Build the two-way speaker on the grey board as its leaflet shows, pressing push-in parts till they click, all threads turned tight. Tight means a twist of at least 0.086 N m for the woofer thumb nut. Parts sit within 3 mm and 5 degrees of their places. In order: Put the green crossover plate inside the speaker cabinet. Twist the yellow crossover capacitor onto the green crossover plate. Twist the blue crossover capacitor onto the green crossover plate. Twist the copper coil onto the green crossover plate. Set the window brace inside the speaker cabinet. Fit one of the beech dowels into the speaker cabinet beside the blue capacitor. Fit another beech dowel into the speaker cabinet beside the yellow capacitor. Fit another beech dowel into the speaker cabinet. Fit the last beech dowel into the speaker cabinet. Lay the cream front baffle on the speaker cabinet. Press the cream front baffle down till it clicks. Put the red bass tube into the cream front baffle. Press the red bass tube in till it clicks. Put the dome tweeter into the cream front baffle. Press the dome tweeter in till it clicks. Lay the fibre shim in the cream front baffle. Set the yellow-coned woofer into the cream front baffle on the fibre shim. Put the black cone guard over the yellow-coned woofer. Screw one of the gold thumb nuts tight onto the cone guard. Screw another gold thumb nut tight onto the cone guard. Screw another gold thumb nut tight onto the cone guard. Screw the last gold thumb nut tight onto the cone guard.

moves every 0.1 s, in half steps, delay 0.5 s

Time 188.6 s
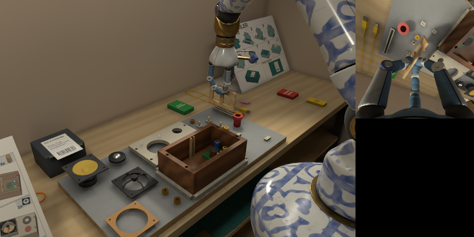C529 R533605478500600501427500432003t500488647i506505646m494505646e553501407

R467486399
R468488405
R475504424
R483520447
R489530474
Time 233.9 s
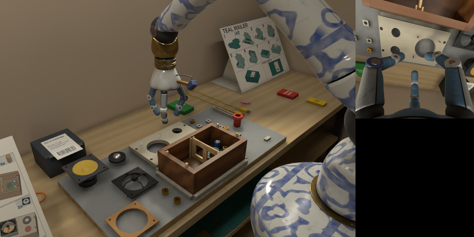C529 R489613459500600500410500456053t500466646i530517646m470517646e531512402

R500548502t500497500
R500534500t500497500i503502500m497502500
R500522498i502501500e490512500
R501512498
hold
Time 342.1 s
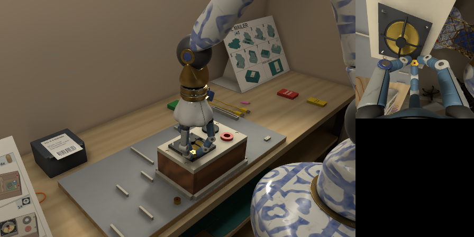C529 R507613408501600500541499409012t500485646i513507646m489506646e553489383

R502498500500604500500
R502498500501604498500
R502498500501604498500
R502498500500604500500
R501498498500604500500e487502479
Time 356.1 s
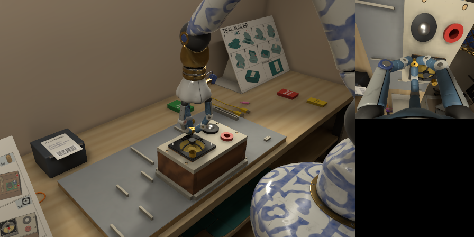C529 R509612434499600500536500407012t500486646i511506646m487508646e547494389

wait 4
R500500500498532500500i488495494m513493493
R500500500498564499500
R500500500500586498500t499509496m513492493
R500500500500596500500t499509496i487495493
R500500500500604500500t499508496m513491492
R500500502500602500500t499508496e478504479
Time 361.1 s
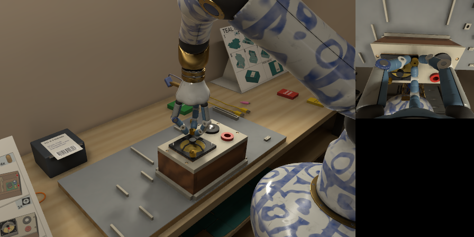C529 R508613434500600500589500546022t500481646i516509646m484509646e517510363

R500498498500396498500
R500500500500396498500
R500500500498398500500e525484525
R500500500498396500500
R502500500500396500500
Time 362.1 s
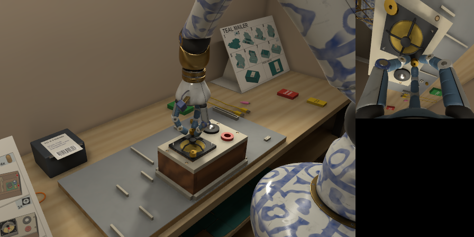C529 R508613433500600500429499571022t500481646i517509646m484510646e531499374

R500500500500396498500
R500500500500398498500e514498517
R500500500498398500500
R500500498498396500500
R500500500500396500500
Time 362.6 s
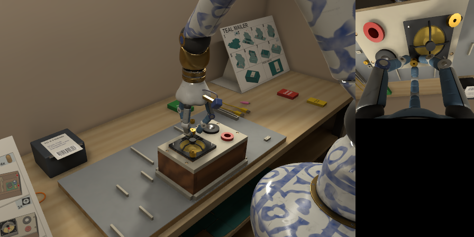C529 R508612433499600500402499480022t500481646i517509646m484510646e538496380

R500500500500398500500t500501500i498499500m502499500e514496513
R500498500500410500500t500504500i496498500m503498500
R500498500500426500500m503498500
R500500500500458500500i496498500m504498500
Rt500499500i501500500m504498500
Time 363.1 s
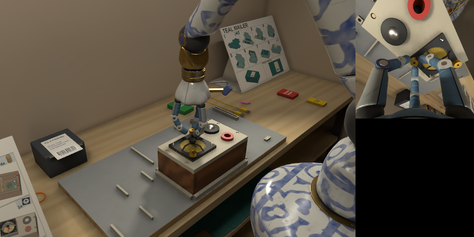C529 R508612434500600499463499407022t500481646i517509646m484510646e543495386

R500500500500498502500i501500500
Rm504497500
Rt500504499i494496498m504497498
R500500500500506500500t500506498i491494496m507496496
R500500500500532500500t500505498i493495496m505497496
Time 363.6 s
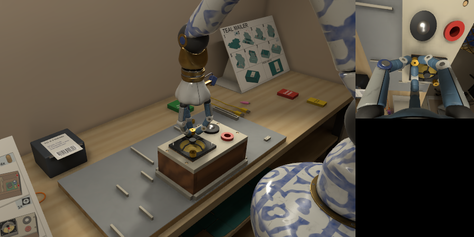C529 R508612434501600500536499407015t500484646i513509647m487508646e546494389

R500500500500562500500t500505498i492495496m506496496
R500500500500584500500t500506497i491495495m507495495
R500500502500598500500t500507497i490495495m508494495e479504481
R502498501500602500500t500508496i488494494m510494494
R502498500500604500500t500509496i488493493m511493493
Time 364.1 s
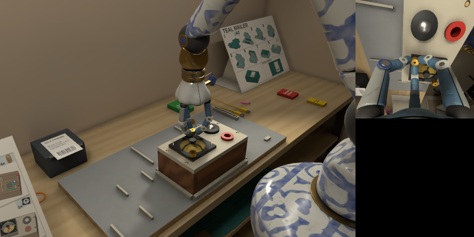C529 R508612433500600500535500406013t500484646i513508647m489506647e547494389

R502500500500604500500i487492493m512492493
R502500500500604500500i488492493
R502498500500604500500e478506479
R501498498500604500500
R501498498500602500500
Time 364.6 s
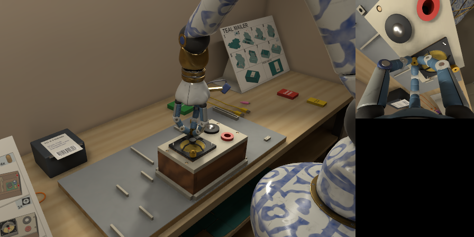C529 R508612434500600500458500409012t500485646i512508646m489506646e543494385

R501498498500604500500
R501500498500606500500e473512476
R501500498500604500500
R501498498500602500500
R501498498500604500500e473516474
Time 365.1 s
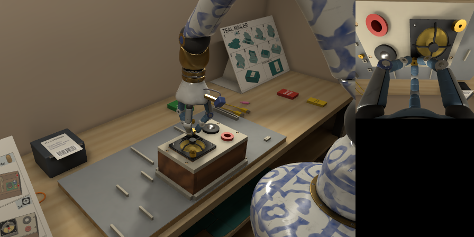C529 R508613434499600501400499495012t500485646i511508646m489506646e536496379

R499498496500602500500
R499500496500604500500
R500500498500604502500e471522474
R500498498500604502500
R500498498500604500500
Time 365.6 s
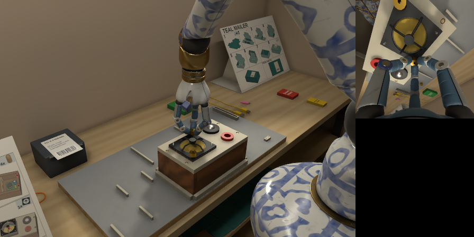C529 R508613434500600501434499575012t500485646i511508646m489506646e531499374

R498500499500604500500
R498498500502604500500e469530475
R498498500502604500500
R498500500500604500500t499510495i489492493
R498498500500602502500e473534482
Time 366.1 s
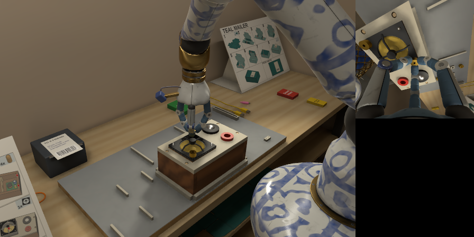C529 R508613434500600501526499597012t500485646i511508646m489506646e523504367

R499498502502604501500
R499500502502602500500
R500498502500602500500e478534487
R500498502500604500500t499507497i492493495m509493495
R500498502500592500500t500502499i497498498m503498498
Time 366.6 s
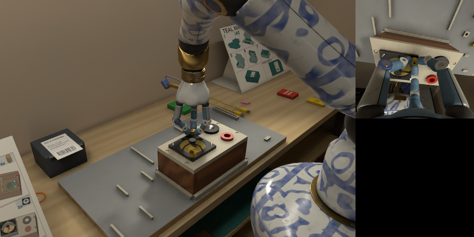C529 R508613433501600500595499531012t500485646i511508646m489507646e515512361

R501498504500570500500t500499500i501500500m499500500
R501500504500512500500t500499500i501501500m499501500e496508499
R502500501500454500500t500498500i501501500m499500500
R502500501500418500500t500497500i502501500m499500500
R502500501500402500500t500498500e519468512
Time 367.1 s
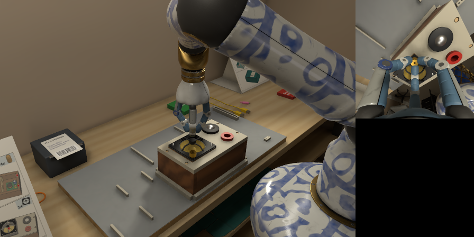C529 R508613433501600500573499432012t500485646i512508646m489507646e508523356

R502500500500396500500t500500499m499501499
R500500500500396500500t500501500
R500498500500396500500m500500499e522470515
R500498500500396500500t500499501i501500500m498501500
R502500500500396500500i502500500
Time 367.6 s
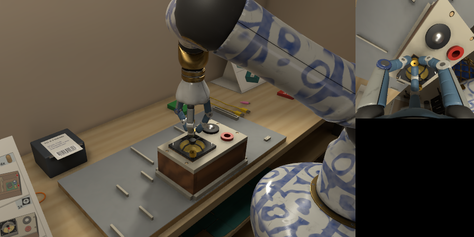C529 R508613434500600500587500451018t500482646i514510647m486508647e510519358

R502500501500396500500
R500500500500396500500t500499500i501499500e525474519
R500498500500398500500
R500498500500396498500
R500500500500396498500
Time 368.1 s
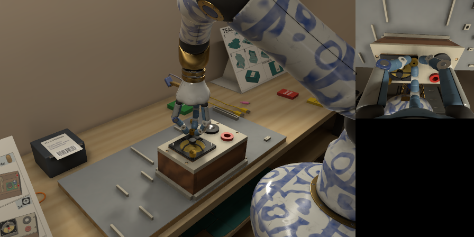C529 R508613434500600501589500546020t500482646i515511647m485509646e517510363

R500500500500396500500
R500498500500398500500e526480520
R500498500500398500500
R500500498500396500500
R500500500500396500500
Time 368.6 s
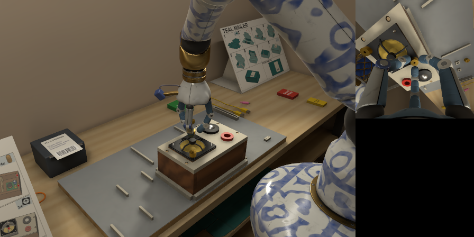C529 R508613434500600501520499598022t500481646i516510647m484510646e524504367

R500500500500398500500e522490521
R500500500500398500500
R500500500500396498500
R500498500500396500500
R500498500500396500500e519492518
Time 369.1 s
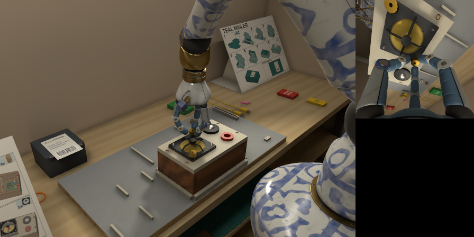C529 R508613434499600501429499570022t500481646i516510647m484510646e532498374

R502500500500396500500
R500500500500396500500
R500500500500396500500
R500500500500398500500
R500500500500398500500e514498513
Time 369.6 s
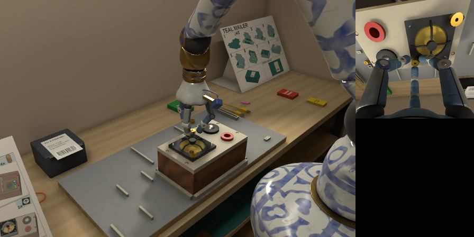C529 R508613434499600500405499470022t500481646i516510647m484510646e539495381

R500498500500398500500t500502500i498499500m502499500
R500498498500408500500t500504500i496497500m504498500
R500500500500428500500i496497500
R500500500500458500500t500504501i496497500m504497500
Rt500499500i495497500m500499500
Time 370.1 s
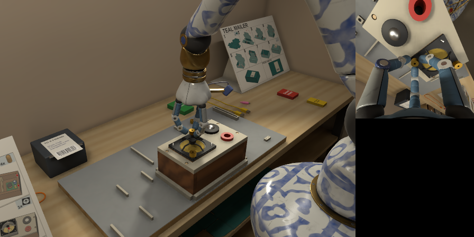C529 R508613434499600500472499404022t500481646i516510647m484510646e544494387

Rt500502499i496498498m503498498
Rt500506496i491495494m509496495
R500500500500506500500t500508496i491495494m510495495
R500500500500530500500
R500500500500560500500
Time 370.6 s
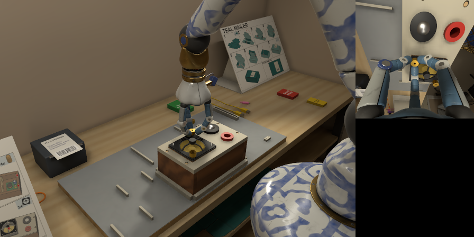C529 R508613434500600499536499407015t500484647i513507647m486508647e547494389

R500498500500584500500i490495495
R500498500500598500500t500508497i489495494m510494495e480502478
R500500500500604500500t500509496i487494493m511493494
R500500500500602498500m512492493
R502498501500604498500t500510495i486494492
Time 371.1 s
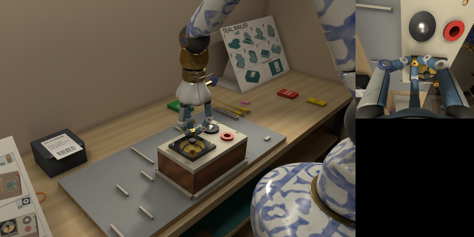C529 R508613434500600499521499402013t500485646i512506646m488507646e546494388

R502498501500604500500
R502500500502604500500e478506477
R500498500500606500500
R500498500500606500500
R500498502500602500500
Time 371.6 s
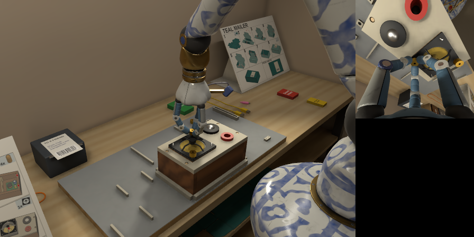C529 R508613434500600499434499425012t500486646i512506646m488507646e541495383

R500498502500602500500e473512476
R502500501500604500500
R502498501500604500500
R500498502500604500500
R500498502500604500500e469520475
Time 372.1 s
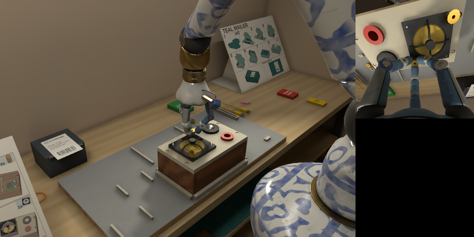C529 R508613434499600500401499515012t500486646i512506646m488507646e535497378

R502498501500604500500
R502500501500602500500
R502498501500602500500
R500498502500604500500e469528475
R500500502500606500500i485494492m510494494
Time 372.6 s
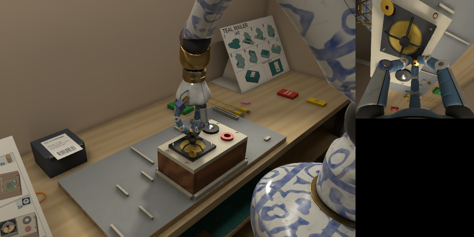C529 R508613434499600500459500591012t500486646i513506646m489507646e527501371

R502498501500604500500
R502498501500604500500
R502498501500602498500e471534476
R502498501500604498500
R502498501502606500500
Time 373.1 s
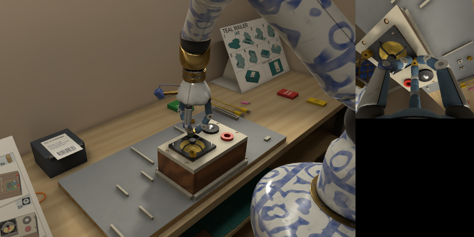C529 R508613434499600500553500585012t500485646i512506646m488507646e520508365

R502498501502604500500i487495493m512493493
R502498500500602500500e476536485
R502498500500602500500t500507497i491497495m510494495
R502498501500590500500t500502499i497499498m503498498
R502498501500570500500t500499500i501500500m499500500
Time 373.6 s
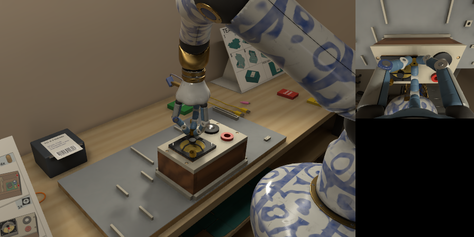C529 R508613434500600500600500502012t500485646i511506646m487507646e513516359

R500500502500512500500t500498500i501501500m499500500
R500500500500454500500t500497500i502501500m499500499e505490503
R500500500500418500500t500497500i502501500m499500499
R500500498500404500500t500499500m499500499
R502498500500398500500e521468511
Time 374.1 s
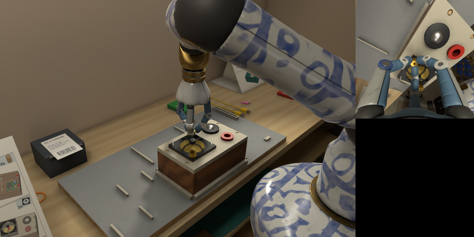C529 R508613434500600500568500427013t500485646i512506646m487508646e508523357

R502500500500394498500i502501500
R500500498500394498500t500499500i502502500
R500498498500396500500e524468515
R500498500500398500500
R500500500500396500500t500499501m499501501
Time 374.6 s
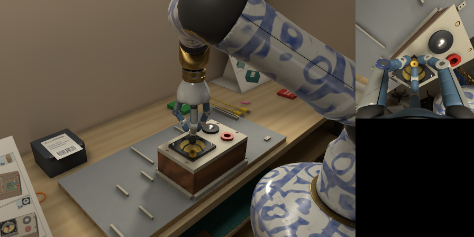C529 R508613434500600500591500459019t500482646i514507646m484509646e511519358

R500500500500396500500i501501501
R502500500500396500500e526476520
R500498500500396498500
R500498500500398498500
R500500500498396500500
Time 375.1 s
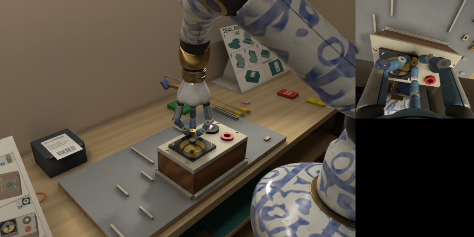C529 R508613434500600500584500554021t500481646i516509646m484509646e517511362

R500500500498396500500e525480525
R500498500500396500500
R500500500500396500500
R500500500500398500500
R500498500500396500500e522490521
